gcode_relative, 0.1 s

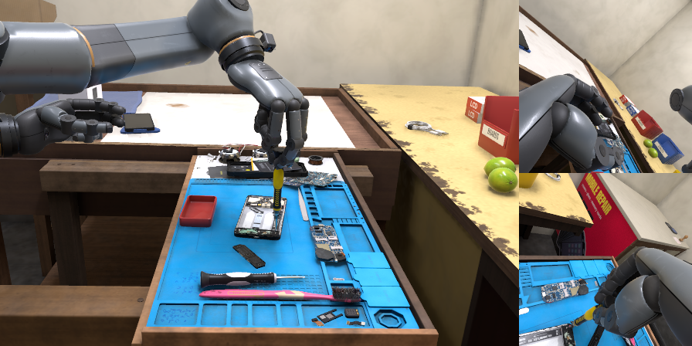R 746 -168 131, 0 -8 -100, 33 -94 8, 4, tips 17 34 123, 24 55 125, 6 56 124, -14 43 56. L 540 25 149, 89 -45 -6, -46 -89 -5, 42, tips 17 -17 124, 26 -76 124, 6 -75 124, -13 -41 66. Camera 451 -746 353, 39 85 -36, 91 -40 3

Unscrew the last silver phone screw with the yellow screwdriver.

T1 G91 G1 X0.3 Y0.2 Z-0.9 A0.0 B0.0 C0.0 S0.0
